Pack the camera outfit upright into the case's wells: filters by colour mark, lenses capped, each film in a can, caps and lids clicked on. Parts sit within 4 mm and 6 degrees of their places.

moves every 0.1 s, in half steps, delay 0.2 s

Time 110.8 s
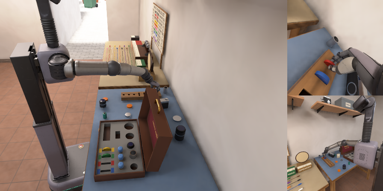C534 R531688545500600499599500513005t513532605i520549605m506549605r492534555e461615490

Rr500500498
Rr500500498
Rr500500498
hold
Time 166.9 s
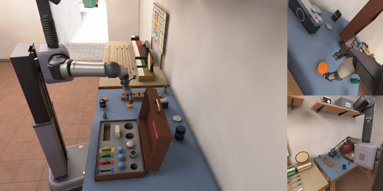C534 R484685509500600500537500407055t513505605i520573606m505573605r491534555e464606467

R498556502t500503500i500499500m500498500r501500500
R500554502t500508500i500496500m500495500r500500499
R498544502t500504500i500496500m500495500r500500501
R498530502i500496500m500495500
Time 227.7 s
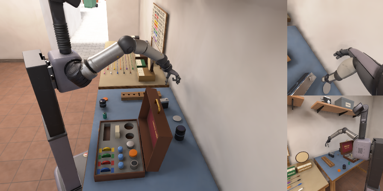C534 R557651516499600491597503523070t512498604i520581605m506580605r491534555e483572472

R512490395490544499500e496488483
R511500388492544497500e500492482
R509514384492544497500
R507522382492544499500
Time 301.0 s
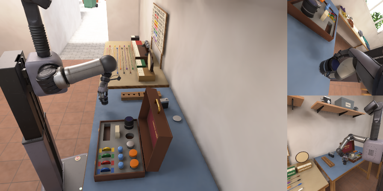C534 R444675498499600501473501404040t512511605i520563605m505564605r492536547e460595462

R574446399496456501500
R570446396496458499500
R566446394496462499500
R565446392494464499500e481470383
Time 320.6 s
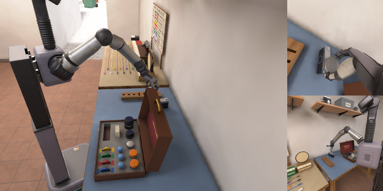C534 R522662514500600500594500465050t513508604i520569605m505571605r492535547e452569488

hold
hold
R484488484500504500500
R472482466502510498500
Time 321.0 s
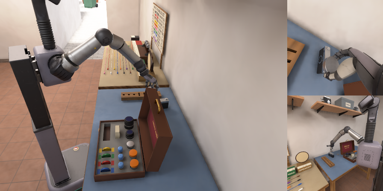C534 R522662514500600500594500465050t513508604i520569605m505571605r492535547e452569488

R452482437504522499500
R436490421506530501500
R419500413506536503500e459452489
R409504413508538503500e457456492
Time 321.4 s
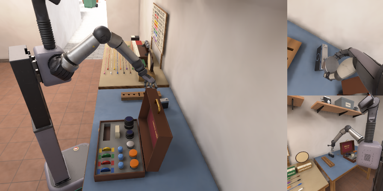C534 R519660509501600502592500460050t513508604i520569605m505571605r492535547e449565487

R404508415507540505500e458460495
R404506415507540507500
R413508408507540507500
R424508401505540507500
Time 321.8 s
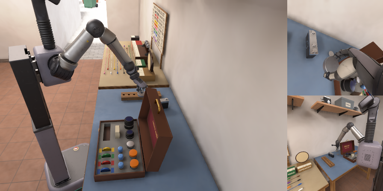C534 R504660494500600506581504441050t513508604i520569605m505571605r492535547e442557485

R442510391503542508500
R459508384503542508500e501492448
R476510380503540510500e510500439
R488510379501538508500e515508433
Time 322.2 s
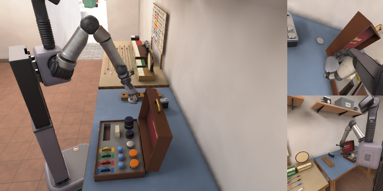C534 R491662477498599511564509424050t513508604i520569605m505571605r492535547e438552480

R494514394499532508500e520512438
R497514413499528506500e519514450
R497508447e512510471
hold
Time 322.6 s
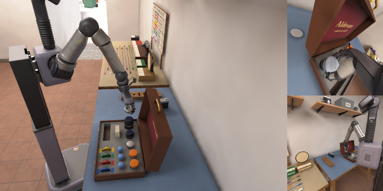C534 R488664456495599513544514411050t513508604i520569605m505571605r492535547e440553468

R499498496498502500500
R498498502
hold
hold
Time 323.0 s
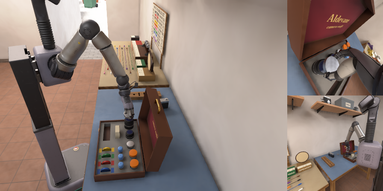C534 R488665449495599513537514408050t513508604i520569605m505571605r492535547e442554465

hold
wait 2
R502524502500500502500
R506548503499500504500
R506552501
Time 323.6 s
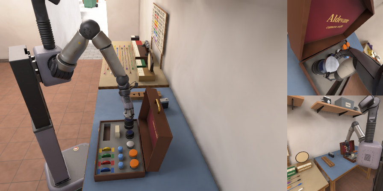C534 R488665449495599513537514408050t513508604i520569605m505571605r492535547e442554465

R504534503
R497514506
R495504509498500498500t500519498r500501499
R493502509491500495500
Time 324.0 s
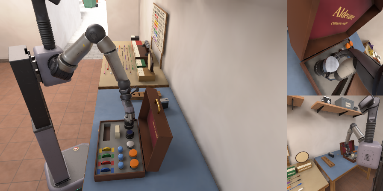C534 R489673449493599512536514408050t513508604i520569605m505571605r492535547e448560467

R495504507481500493500
R497506506479500491500
R497506504481500493500
R498504502
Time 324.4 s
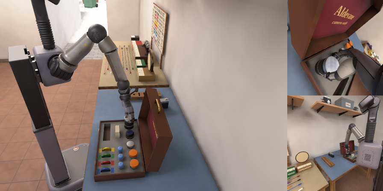C534 R488674450495600508537509408050t512507604i520569605m505571605r492536546e449561473

hold
hold
hold
hold
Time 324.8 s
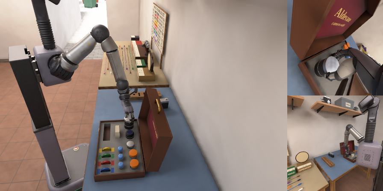C534 R488675450498600499537500407050t512507604i520569605m505571605r492536546e450563482

Rt500510500i500495500m500495500
Rt500499500i500499500m500499500
Rt500499500i500502500m500501500
Rt500498500i500503500m500503500
Rt500497500i500504500m500504500
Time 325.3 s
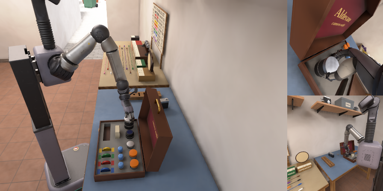C534 R488675450498600499537500407052t512506604i520570605m505571605r492536546e450563482

Rt500497500i500504500m500504500
Rm500502500r500499502
Rt501500500r500498505
R498490502r500498506
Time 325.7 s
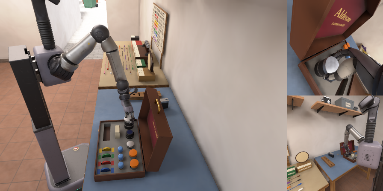C534 R488675450498600499537500407059t512503604i520574605m505575605r492536546e450563482

R496478499r500498505
R494472499t500508500i500491500m500492500r500499505
R496476499t500512500i500487500m500488500e486484500
Rt500512500i500488500m500488500e491492505
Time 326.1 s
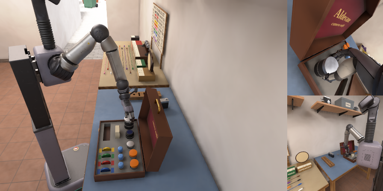C534 R488674450498600500537500407060t513503604i520575605m505576605r492534552e449562481

Rt500510500i500495500m500495500
Rt500503500i500496500m500495500
Rt500503500
Rm500498500
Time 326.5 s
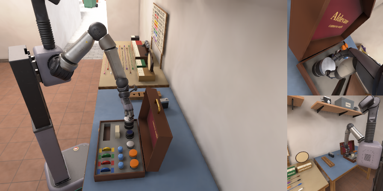C534 R488671450498600500537500407035t513515605i520562605m505563605r492533556e447560481

Rt501512498i499494499m500494498r500500498
R498500502t500503500i500498500m500498500r500500499
Rt500499500i500501500m500501500
R498506502r500500501
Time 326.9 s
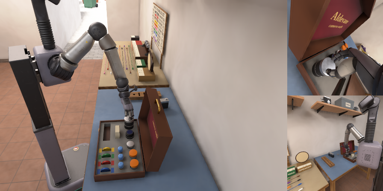C534 R488671450498600500537500407026t513520604i520559605m505559605r492533555e447560481

R498516502
R498522502
R498520502
R498520502500500500500
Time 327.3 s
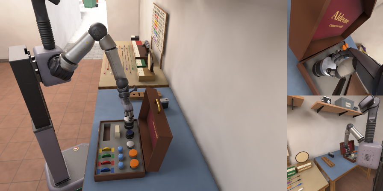C534 R488672450498600499537500407027t513520604i520559605m505560605r492533555e448561482

R500520500
R500512500t499493501i500506501m500505501
R500498500t499492501i500507501m500506501
R500492500t499486501i500513501m500512501
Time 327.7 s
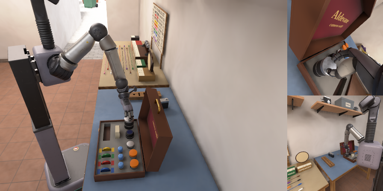C534 R488672450499600499537499407027t513520604i520560605m505560605r492533555e448562483

Rt500475499i500523499m500521499
R498492502t500484499m500515499
Rt500494499i500507499m500506499
Rt500501500i500498500m500499500
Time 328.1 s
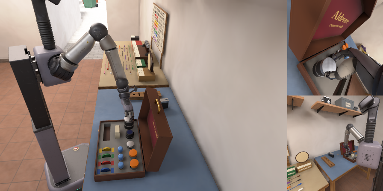C534 R488672450498600499537500407055t512506605i520573606m505573606r492533555e447561481

hold
R498508500i500498501
R498522500
R498526502t500507500i500493500m500495500
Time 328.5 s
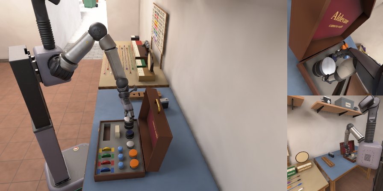C534 R488671450498600499537500407066t512500604i520579605m505579605r492533555e447561481

R498520502i500495500
Rt500506500i500496500m500495500
Rt500506500i500495500m500495500
Rt500501500m500495500
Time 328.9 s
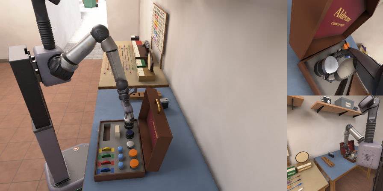C534 R488675450498600499537500407057t512505604i520574605m505575605r492533555e449564483

Rt500501500i501500500m500500501
Rt501512500i500496500m500496500r500500499
Rt501524497i499491499m500491498r500500498
Rt502531494i498486499m500486497r500500497
R500498500i498486499
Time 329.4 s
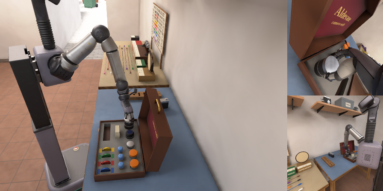C534 R488676450498600499537500407052t513507604i520571605m505572605r492533555e450564484

R500492500t502530493i498484498m500484496r500500498
R500486500r500500498
R498476502r500500498
R498466502
R496468501r500500498
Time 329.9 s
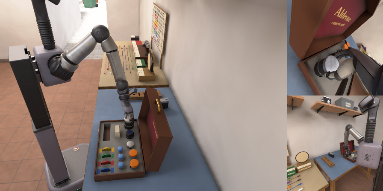C534 R488675450498600499537500407049t513509604i520571605m505571605r492534552e449564483

R496476501
hold
Rt501530493r500501498
hold
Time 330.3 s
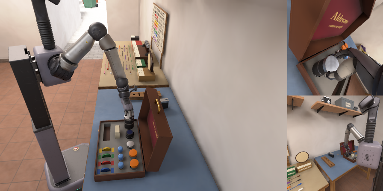C534 R488671450498600499537500407049t513509604i520571605m505571605r492534549e447560480

hold
hold
R498508502r500501499
R498522502
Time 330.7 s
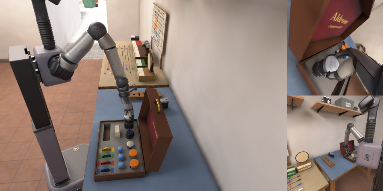C534 R488670450498600499537500407049t512509604i520571605m505571605r492534548e446560480

R498528502
R498522502
R498510502
R498504500t501523496i499488499m500488498r500501500
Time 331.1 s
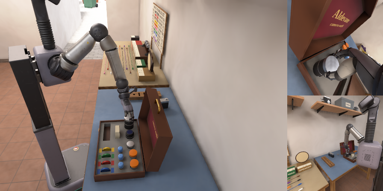C534 R488674450498600499537500407049t512509604i520571605m505571605r492535547e449562482

R498498500t500508500i500496500m500496500r500501500
Rt500499500i500501500m500501500r500499500
Rt500498500i500502500m500502500r500499500
Rt500498500i500504500m500504500
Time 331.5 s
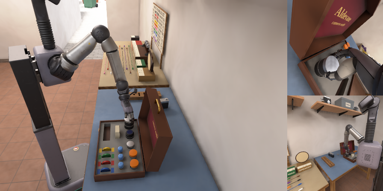C534 R488676450498600499537500407050t512508604i520571605m505571605r492536547e450564483

Rt500497500i500505500m500504500
Rt501492500i500507500m500507500r500499504
R498498502t501494500i499503500m501503500r500498505
Rt500497500r500498505
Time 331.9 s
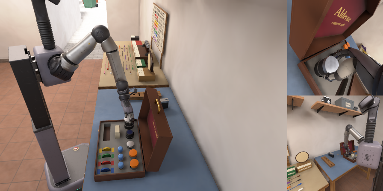C534 R488675450498600499537500407058t512505604i521575605m505575605r492535547e450564483

Rt500501500r500500505
hold
hold
Rr500500501
